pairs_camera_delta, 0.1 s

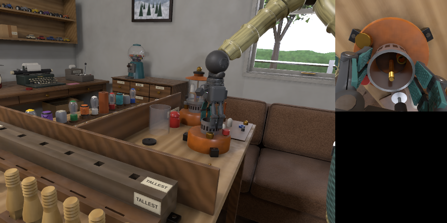R 171 40 874, -5 96 27, -25 -28 93, 77. Camera 358, 5 -96 -27

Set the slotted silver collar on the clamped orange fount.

position x=+0 y=+0 z=+0 rotation rx=-0.1 ry=+0.0 rz=+0.0 grip=+5
